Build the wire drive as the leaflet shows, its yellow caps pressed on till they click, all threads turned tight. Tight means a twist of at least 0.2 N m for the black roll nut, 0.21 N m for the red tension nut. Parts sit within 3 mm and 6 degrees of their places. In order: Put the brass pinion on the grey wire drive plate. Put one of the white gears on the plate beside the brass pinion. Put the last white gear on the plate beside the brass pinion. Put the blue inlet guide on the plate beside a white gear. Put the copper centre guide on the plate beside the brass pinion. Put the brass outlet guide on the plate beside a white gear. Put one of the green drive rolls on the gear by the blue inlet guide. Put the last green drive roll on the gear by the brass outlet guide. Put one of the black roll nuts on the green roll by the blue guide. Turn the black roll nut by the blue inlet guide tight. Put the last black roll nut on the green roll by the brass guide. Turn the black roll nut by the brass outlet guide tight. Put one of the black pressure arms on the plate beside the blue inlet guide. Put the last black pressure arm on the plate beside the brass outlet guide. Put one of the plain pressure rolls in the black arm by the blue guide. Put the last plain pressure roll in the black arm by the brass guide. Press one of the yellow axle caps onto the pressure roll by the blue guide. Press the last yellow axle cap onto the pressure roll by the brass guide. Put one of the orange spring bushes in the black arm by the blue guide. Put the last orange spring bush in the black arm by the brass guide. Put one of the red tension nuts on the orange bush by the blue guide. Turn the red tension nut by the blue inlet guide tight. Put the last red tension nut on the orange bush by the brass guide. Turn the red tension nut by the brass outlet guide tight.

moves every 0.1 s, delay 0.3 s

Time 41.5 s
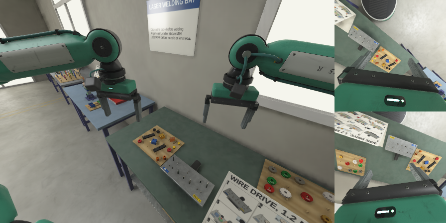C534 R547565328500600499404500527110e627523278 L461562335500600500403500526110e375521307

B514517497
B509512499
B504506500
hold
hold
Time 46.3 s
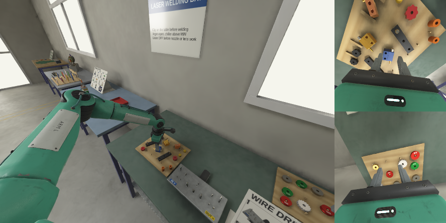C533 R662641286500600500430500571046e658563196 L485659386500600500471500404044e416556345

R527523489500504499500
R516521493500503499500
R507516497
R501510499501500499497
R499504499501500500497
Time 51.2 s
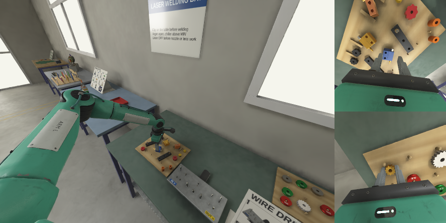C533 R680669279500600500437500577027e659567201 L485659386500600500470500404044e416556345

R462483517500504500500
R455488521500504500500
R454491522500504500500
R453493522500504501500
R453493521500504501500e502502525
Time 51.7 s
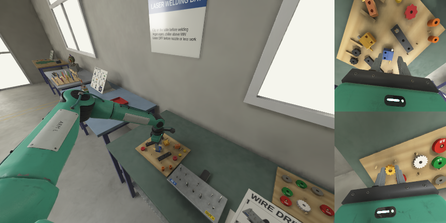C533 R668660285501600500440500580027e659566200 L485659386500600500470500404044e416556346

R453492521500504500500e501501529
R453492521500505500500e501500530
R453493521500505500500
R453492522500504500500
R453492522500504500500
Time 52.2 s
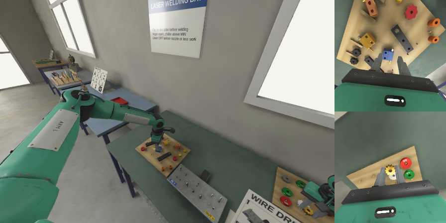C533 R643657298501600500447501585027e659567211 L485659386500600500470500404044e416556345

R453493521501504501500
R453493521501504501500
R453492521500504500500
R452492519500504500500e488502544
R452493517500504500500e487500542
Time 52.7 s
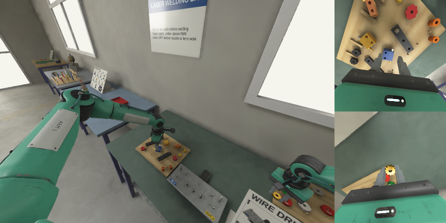C534 R618653310500600500454500589027e658568229 L485659386500600500470500404044e416555345

R451493515500504500500
R450492512500504500500
R450492508501504500500
R449492505501504501500
R449493502500504501500
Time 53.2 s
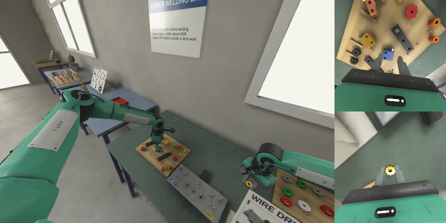C534 R592650320501600499461501592027e652570251 L485659386500600500470500404044e416555345

R449493499500504500500e476500537
R449493495500504500500
R449493492500505500500
R449493491500505501500
R450494490500504501500
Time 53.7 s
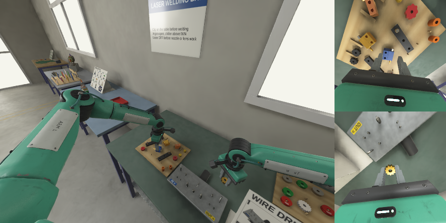C534 R564646322501600500469500595027e641571271 L485659386500600500470500404044e416555345

R452497490500504500500
R456502491500504500500
R470513494
R486522496
R496519498501501501500
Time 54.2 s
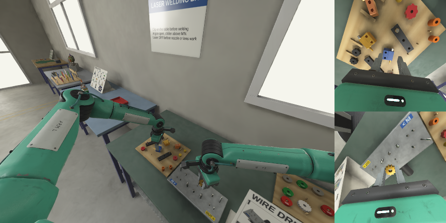C534 R536643318500600500477500597027e625573289 L485659385500600500470500404044e416555345

R500512499
R501505499500500500500
hold
hold
hold
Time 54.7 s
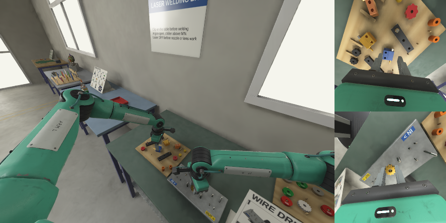C534 R530652317500600500479500598027e618580293 L485659385500600500470500404044e416555345

hold
hold
R501499498
R502500498
hold
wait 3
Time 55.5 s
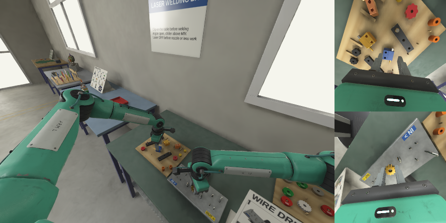C534 R531652317500600500479500598027e619580293 L485659385500600500470500404044e416555345

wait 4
R500500499
R500502499
R499504499
R499505500
R500504500
R501504499
R501504499
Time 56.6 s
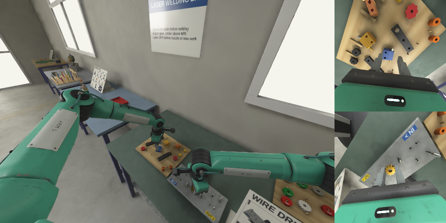C534 R531654317500600500479500598027e619581293 L485659385500600500470500404044e416555345

R500504499
R500504499
R500504499
R500504499
R500503498
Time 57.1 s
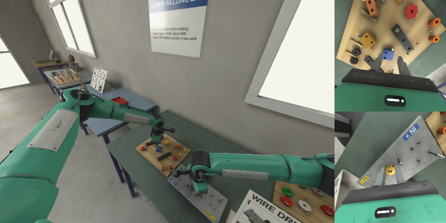C534 R531657317500600500479500598027e618582293 L485659385500600500470500404044e416555345

R500502498
hold
hold
R500500499500500500510
R500500499500500500507
hold
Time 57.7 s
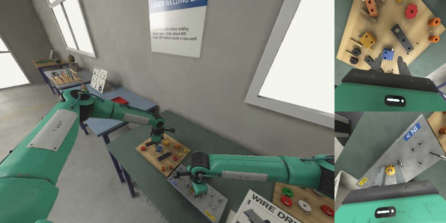C534 R531659317500600500479500598027e618584293 L485659386500600500470500404044e416555345

hold
hold
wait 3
R500497499
R500486499
R500478499e502485502
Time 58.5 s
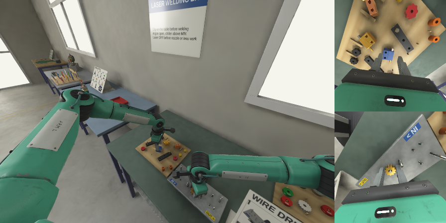C534 R531659317500600500479500598034e618584293 L485659385500600500470500404044e416555345

R500484498
hold
hold
hold
hold
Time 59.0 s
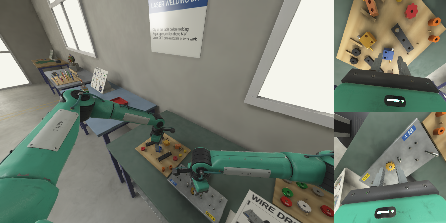C534 R531653317500600500479500598034e619580293 L485659386500600500470500404044e416555345

R500499499e497481506
Re492465511
Re491459511
R500499499e489461510
Re486463509
Re484462508
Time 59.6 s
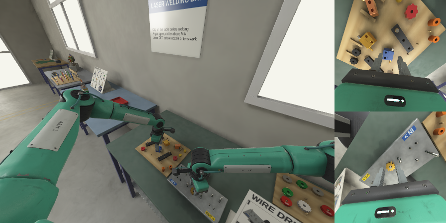C534 R531653317500600500479500598034e617572296 L485659385500600500470500404044e416555345

Re479461508
Re477462507
Re484474504
hold
hold
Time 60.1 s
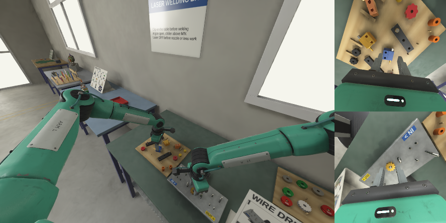C534 R531653317500600500479500598034e608550301 L485659385500600500470500404044e416555345

hold
R502496499
R505478499
R511463501
R526469504500499500500e525480480
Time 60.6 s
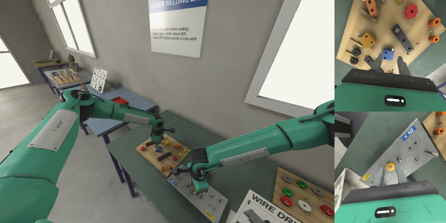C534 R531653317500600500479500598034e604543302 L485659385500600500470500404044e416555345

R542485508500499500503e533490476
R550497510500499500500e536500475
R551503510e536508475
R550505509500499500500e538518473
R550505507500499500504e537520471
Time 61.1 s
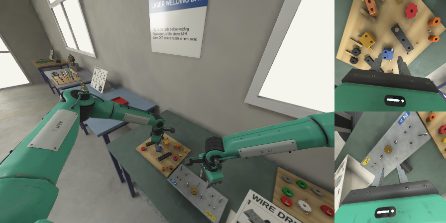C534 R545640320500600500478500598037e616534293 L485659386500600500470500404044e417555345

R550505504500499500500e535521469
R550505501e533522467
R551505498500499499500e528515467
R550505495500499499503
R549505493500499500500e524516464
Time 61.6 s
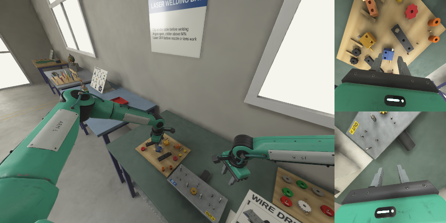C534 R572644324499600500476500597041e636543276 L485659385500600500470500404044e416555345

R549505491500499500500e523517462
R550505488
R549504487500499499503
R548504486
R547505486e512514466
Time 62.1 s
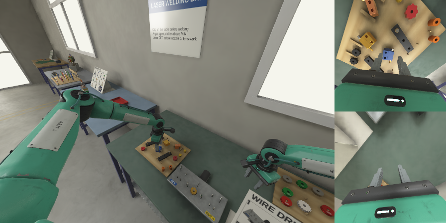C534 R600647321499600500474500597044e650551255 L485659386500600500470500404044e416555345

R548505486500499500500
R549505485500499500503
R548504486500499499500
R547504486500499499500
R546504486
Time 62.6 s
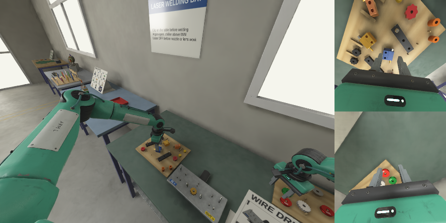C534 R628651313499600500473500596050e657557235 L485660386500600500470500404044e416556345

R543505487500499500503
R533509490
R522513493e499501501
R511512496501500499500
R502509499
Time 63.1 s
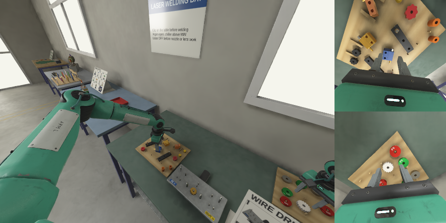C533 R653654306499600500471500596053e659560222 L485660386500600500470500404044e416556345

hold
hold
hold
R499499499
hold
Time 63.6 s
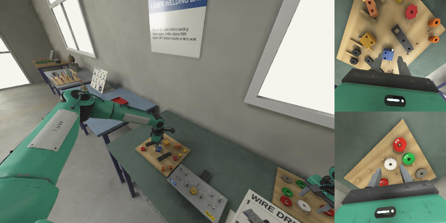C534 R657659305500600500471500596053e659561221 L485659386500600500470500404044e416555345

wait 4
R497498500
hold
R498498500
hold
hold
R499507499
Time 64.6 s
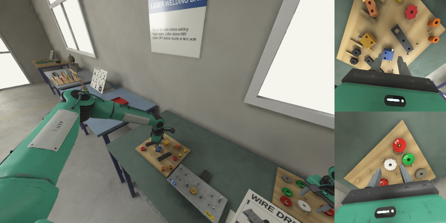C534 R657659305500600500471500596053e659561221 L485659386500600500470500404044e416555345

R500516500
R500518500
R499515499
R499511499500500499500e499507507
R499509499e499508505
hold
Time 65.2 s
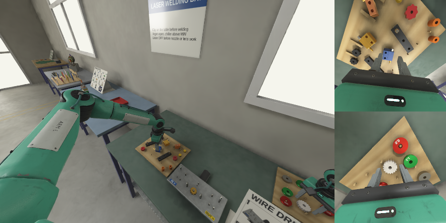C534 R657666305500600500471500596053e659562224 L485659386500600500470500404044e416555345

R499500499
hold
R499499500500500500478
hold
hold
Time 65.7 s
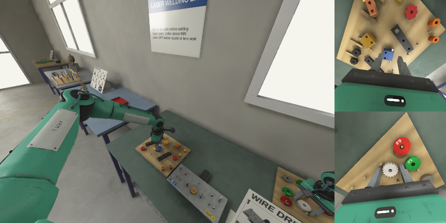C534 R657669305500600500471500596053e659564225 L485659386500600500470500404044e416555345

hold
R499492499
R499480499
R490472501500501500490
R475471503500502500500
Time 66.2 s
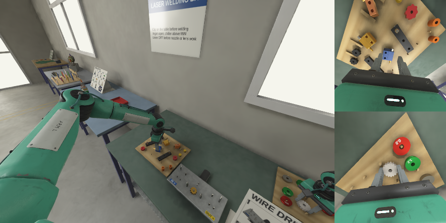C534 R657668305500600500471500596039e659564225 L485659386500600500470500404044e416555345

R462477507500503500500
R454486509499505500500
R451492511499505500500
R450494510500504500500e496496526
R450493510500504500500e495496529
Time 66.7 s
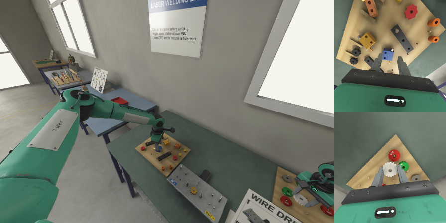C533 R645656308500600500475500597038e659561223 L485659386500600500470500404044e416555345

R449493510500505500500e494497530
R449494509500505500500e492497533
R450493510501504500500e490499534
R450493511501504501500e488497536
R450493510500505501500e487499536
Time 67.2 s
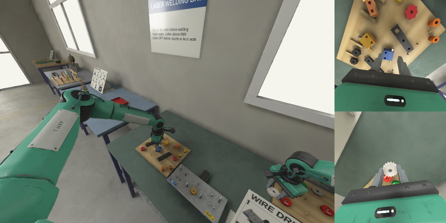C533 R618654314501600499484501599038e657560237 L485659386500600500470500404044e416555345

R450493509500505500500e484500538
R450494508500504500500e482501538
R449493508500504501500e480499538
R449493506500504501500
R450494505500505500500
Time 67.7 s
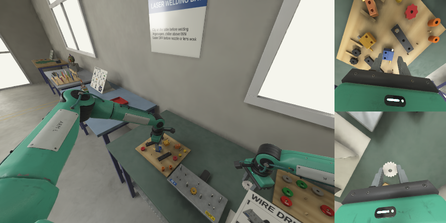C534 R591650320501600500493500600038e651559255 L485659386500600500470500404044e416555345

R450494504500505500500
R449494502500504500500
R449494501501504500500e470500534
R450493500501505500500e467500533
R450493499500505501500e465502531
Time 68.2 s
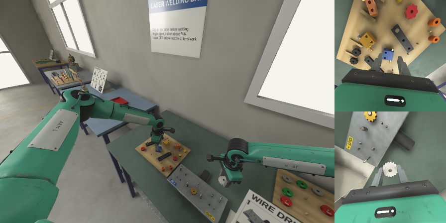C534 R563647323500600499501501600038e639559276 L485659386500600500470500404044e416555345

R450494498500504501500e465502529
R452494498500504500500e464502527
R459498497500504500500e468505522
R469506497500503501500e474507516
R482509498e484508510
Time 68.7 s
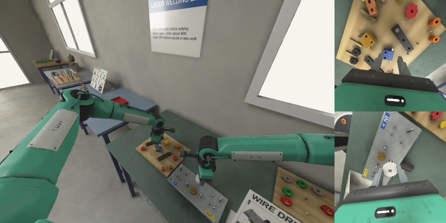C534 R536644324500600499510501600038e621560293 L485659385500600500470500404044e416556345

R494510499
R500507499
hold
hold
hold
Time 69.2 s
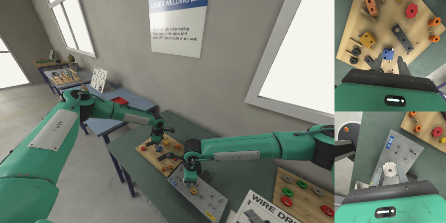C534 R524648323500600499514501599038e609562301 L485659385500600500470500404044e416555345

hold
hold
R502500498
hold
hold
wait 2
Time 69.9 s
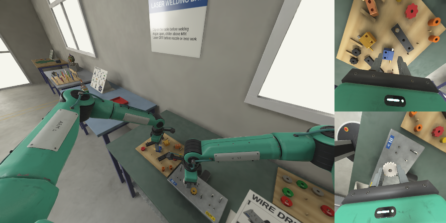C534 R524648323500600499513501599038e609563301 L485659385500600500470500404044e416555345

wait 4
R500500499
R500501500
R500502500
R500503499
R501505499
R501505499
R500505499
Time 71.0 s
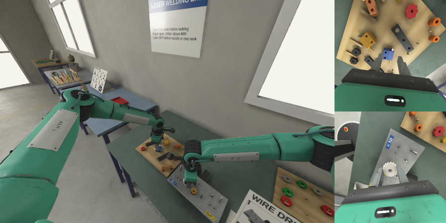C534 R524649324500600499513501599038e609563301 L485659385500600500470500404044e416555345

R500504499
R501504499
R501505499
R500505499
R500505498
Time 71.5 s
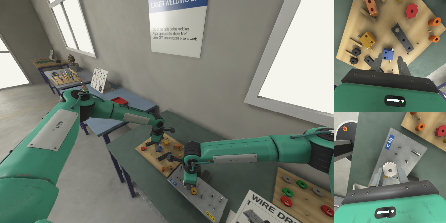C534 R524652324500600499513501599038e609565301 L485659385500600500470500404044e416555345

R500505499
R500504499
R500504499
R500505499
R501505499
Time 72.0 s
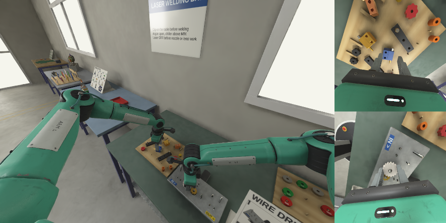C534 R524656324500600499513501599038e608567301 L485659385500600500470500404044e416555345

R501504499
R500504499
R500503499
hold
hold
